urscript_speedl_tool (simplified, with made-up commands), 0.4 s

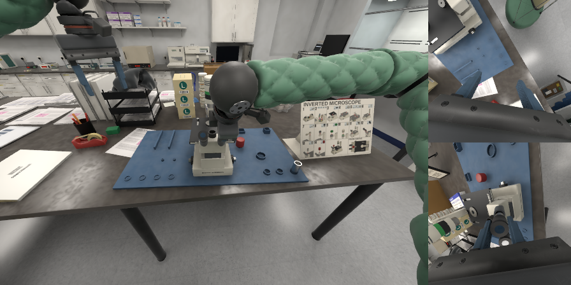R 30 249 386, -2 82 57, 5 57 -82, 33. L -305 119 422, 0 100 0, -67 0 -74, 76. Base. Head -1 36. Camera 1421, 0 60 80, 100 0 0

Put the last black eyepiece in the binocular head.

right: speedl(in_tool([0.000, 0.000, 0.024, 0.00, 0.00, 0.00]), a=5)
right: rq_move(201)
left: speedl(in_tool([0.000, 0.000, 0.000, 0.00, 0.00, 0.00]), a=5)
left: rq_move(78)
set_base([0.000, 0.000, 0.000])
set_head([0.00, 0.00])
